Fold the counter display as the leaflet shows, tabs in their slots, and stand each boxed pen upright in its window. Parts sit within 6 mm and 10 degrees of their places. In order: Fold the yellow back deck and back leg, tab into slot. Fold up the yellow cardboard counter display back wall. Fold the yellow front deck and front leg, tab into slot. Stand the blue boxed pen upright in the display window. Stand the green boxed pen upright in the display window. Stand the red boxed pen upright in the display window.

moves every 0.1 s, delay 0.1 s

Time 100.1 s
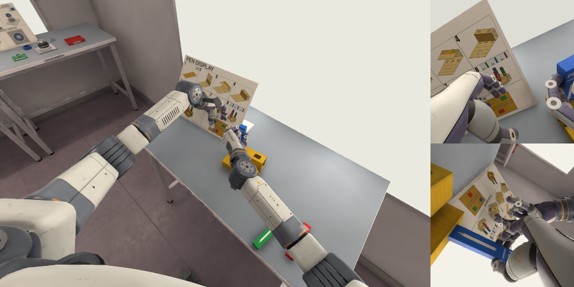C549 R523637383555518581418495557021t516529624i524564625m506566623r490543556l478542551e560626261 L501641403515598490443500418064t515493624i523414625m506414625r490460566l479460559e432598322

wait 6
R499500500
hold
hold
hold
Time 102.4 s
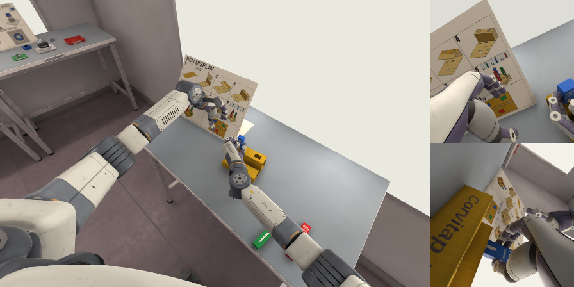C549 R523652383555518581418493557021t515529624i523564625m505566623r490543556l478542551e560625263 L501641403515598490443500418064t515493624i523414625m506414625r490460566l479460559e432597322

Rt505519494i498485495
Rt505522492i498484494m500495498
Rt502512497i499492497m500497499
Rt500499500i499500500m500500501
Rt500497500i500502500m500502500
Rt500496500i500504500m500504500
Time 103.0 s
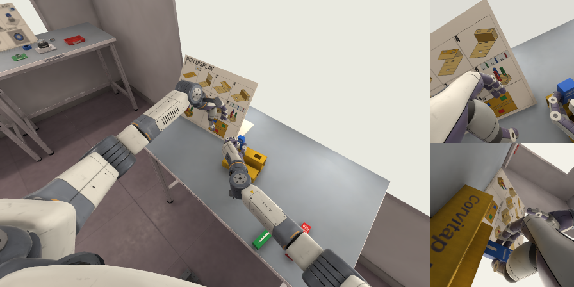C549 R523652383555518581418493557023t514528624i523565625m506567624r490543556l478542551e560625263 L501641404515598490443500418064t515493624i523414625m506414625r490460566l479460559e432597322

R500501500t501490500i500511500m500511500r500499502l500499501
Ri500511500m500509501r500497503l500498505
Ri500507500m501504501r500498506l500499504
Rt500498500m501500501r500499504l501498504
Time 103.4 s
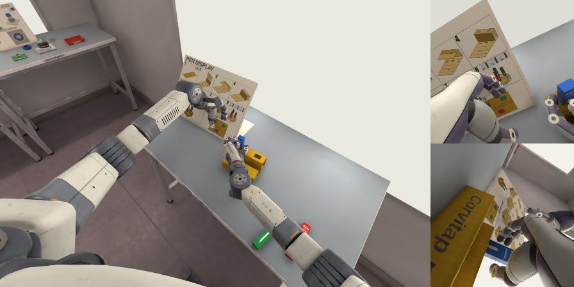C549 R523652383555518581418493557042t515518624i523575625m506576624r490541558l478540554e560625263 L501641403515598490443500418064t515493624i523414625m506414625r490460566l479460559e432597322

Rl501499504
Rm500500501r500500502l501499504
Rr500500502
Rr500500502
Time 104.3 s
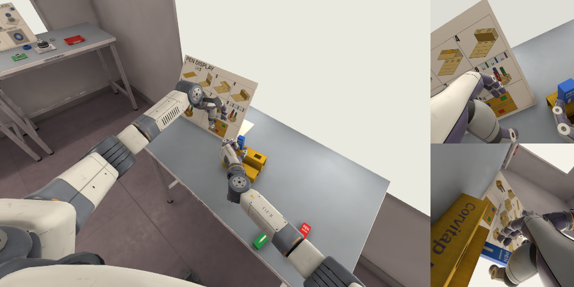C549 R521651377555522581419492558044t515518624i523576625m506576625r490540565l479539560e561627258 L501641403515598489443500418064t515493624i523414625m506414625r490460566l479460559e432597322

R521484450477503519500
R524485448474503522500
R527485446472504524500
R528486445471504525500
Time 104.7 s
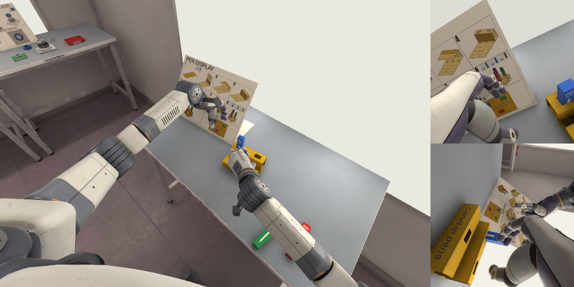C549 R528647357548557567423490563043t515518624i523576625m506576625r490540566l479539560e575629247 L501641404515598490443500418064t515493624i523414625m506414625r490460566l479460559e432597322

R529495444470504525500
R529506445470504525500
R528517448470505524500
R527522452472505523500
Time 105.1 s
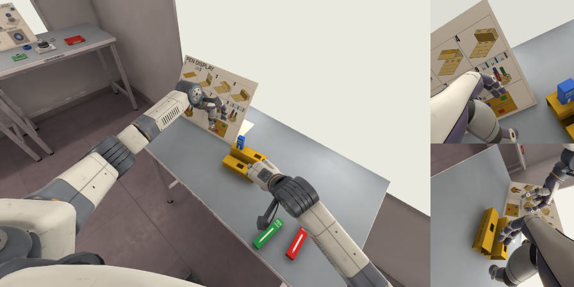C549 R538646333524590536430491571043t515518624i523576625m506576625r490540566l479539560e592626237 L501641403515598490443500418064t515493624i523414625m506414625r490460566l479460559e432598322

R524524457474504521500
R521522463478504518500
R517518471482503515500
R512513478487502511500
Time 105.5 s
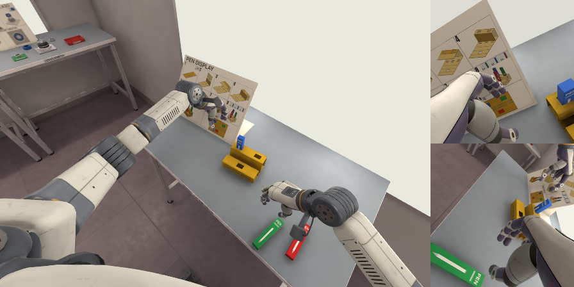C549 R546655314497600502435497576043t515518624i523576625m506576625r490540566l479539560e602621225 L501641403515598490443500418064t515493624i523414625m506414625r490460566l479460559e432598322

R507507488493502506500
R502503496497501502500
hold
hold
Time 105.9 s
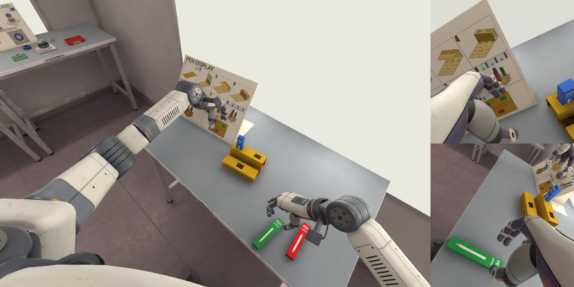C549 R549658307487599490437500578043t515518624i523576625m506576625r490540566l479539560e605619221 L501641403515598490443500418064t515493624i523414625m506414625r490460566l479460559e432598322

R500502500
R501511500
R501522500
R500529500
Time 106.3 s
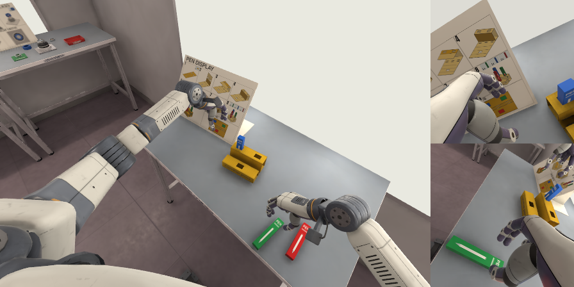C549 R549659308487599490437500578043t515518624i523576625m506576625r490540566l479539560e605620221 L501641403515598490443500418064t515493624i523414625m506414625r490460566l479460559e432597322

R500529500
R500524500
R500518500
R500510501
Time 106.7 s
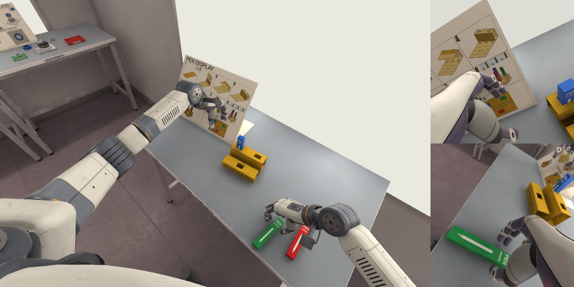C549 R549670308487599489437500578043t515518624i523576625m506576625r490540566l479539560e602621220 L501641403515598490443500418064t515493624i523414625m506414625r490460566l479460559e432597322

hold
Rm500501500
hold
Rm500502500
Rt500505501i500495500m500496501
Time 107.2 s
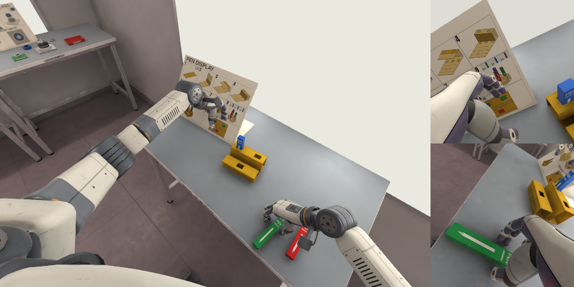C549 R549673308487599490437499578043t515518624i523576625m507575624r490540566l479539560e602622220 L501641403515598490443500418064t515493624i523414625m506414625r490460566l479460559e432597322

hold
hold
R501502499t500505500i500495500m500495500
Rt500506500m500494500
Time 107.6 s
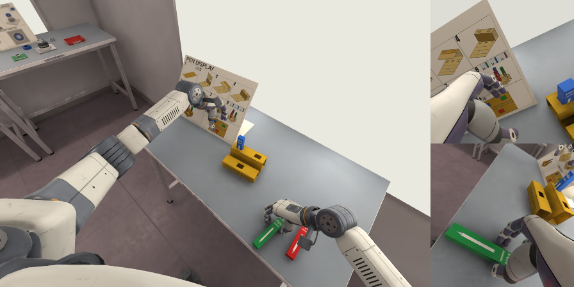C549 R549672308487599490437499578035t515522625i523571625m507573626r490540566l479539560e602622220 L501641403515598490443500418064t515493624i523414625m506414625r490460566l479460559e432597322

Rt500506500i500495500
Rt500506500i500495500m499494500
Rt500506499i500495500m499494499
Rt500500499i501500500m499494499
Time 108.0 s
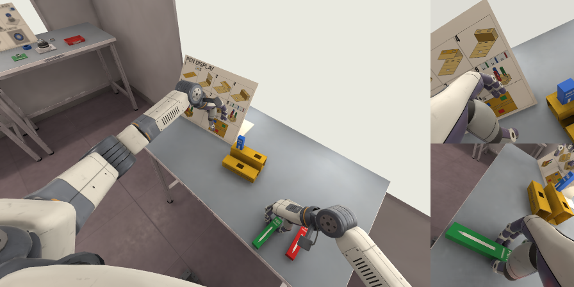C549 R549672308487599490437499578025t515528625i523566626m507570626r490540566l479539560e602622220 L501641403515598490443500418064t515493624i523414625m506414625r490460566l479460559e432597322

Ri500501500m500494500
Rt501507498i499495499m500497499
Rt502520494i498489497m500493497r500500498l500501498
Rt503530489i498484495m499488494r500500497l501500497
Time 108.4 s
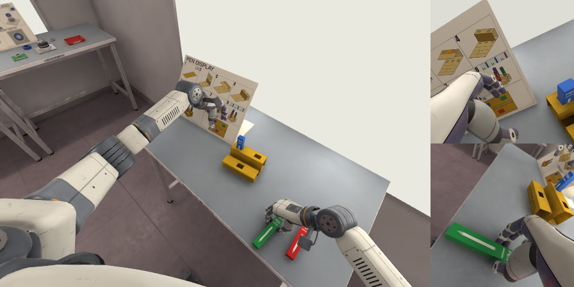C549 R549673308487599490437499578023t515529624i523566626m506567625r490540566l479539560e602622220 L501641403515598490443500418064t515493624i523414625m506414625r490460566l479460559e432597322

Rt503532487i498484494m499486494l501500497
Rt503530488r500500497l501501497
Ri498484494r500500497l501500497
Rt504530488i498484495l500500498
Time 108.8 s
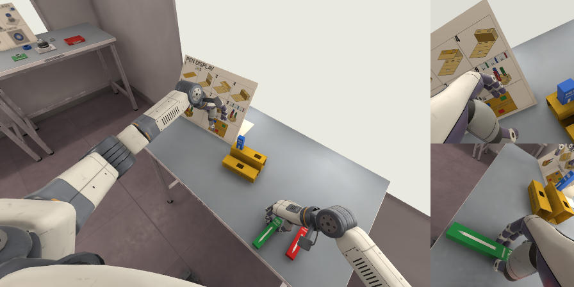C549 R549673308487599490437499578020t515531624i523565625m506566624r490540562l479540556e602622220 L501641403515598490443500418064t515493624i523414625m506414625r490460566l479460559e432597322

Rr500500497l500500498
hold
Rr500501497l500501498
R500493500502500497500
R499479500507499493500
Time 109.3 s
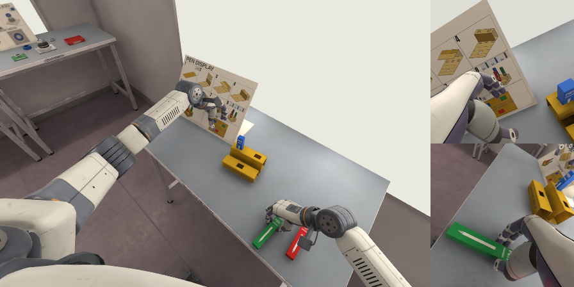C549 R549673308487599490437500578020t515531624i523565625m506566624r491540558l479540553e602622220 L501641403515598490443500418064t515493624i523414625m506414625r490460566l479460559e432597322

R497466505515497486500i498483494r499501499l500501498
R494460514521496480500
R491459524525495477500
R490460533527495475500r500501499
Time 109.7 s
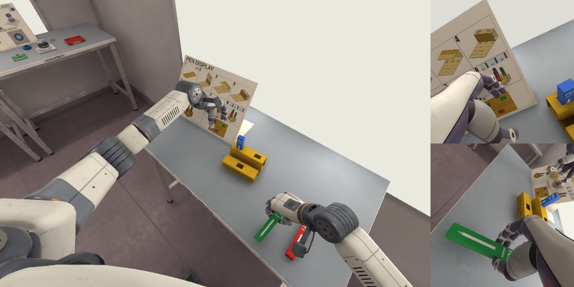C549 R548660312508599512433496575020t515531624i524565625m506566624r490541557l478541551e602621219 L501641404515598490443500418064t515493624i523414625m506414625r490460566l479460559e432598322

R491463537529495473500e479512517
R491464537529495473500e478512516
R492467539529494473500e480510518
R492470545528494473500e481508522
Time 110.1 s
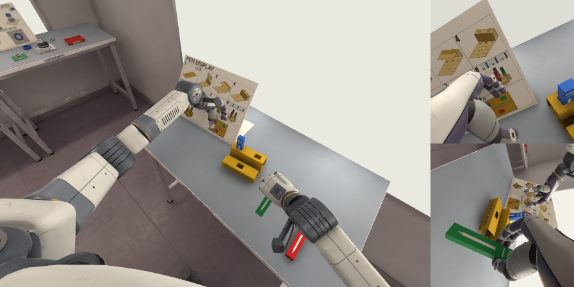C549 R546644328539578550426494567020t515531624i524565625m506566624r490542556l478541551e595626225 L501641403515598490443500418064t515493624i523414625m506414625r490460566l479460559e432597322

R493477553527495475500e481505527
R494485562524495478500e480502532
R495492565521496481500e479501535
R496496560517496484500e478500533
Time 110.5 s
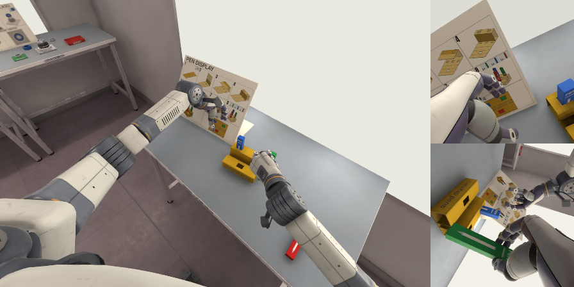C549 R544634352555539574420497560020t515531624i524565625m506566624r490542556l478541551e587628236 L501641403515598490443500418064t515493624i523414625m506414625r490460566l479460559e432598322

R494501549513497488500e477500527
R490506537509498492500e476501520
R490508523505499496500
R495506510502499498500
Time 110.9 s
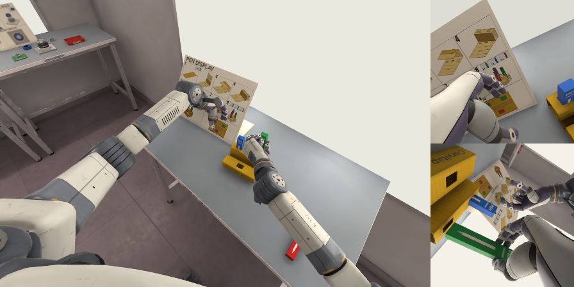C549 R540633370557518580418500558020t515531624i524565625m506566624r490542556l478541551e578628248 L501641403515598490443500418064t515493624i523414625m506414625r490460566l479460559e432597322

hold
hold
hold
R500501500
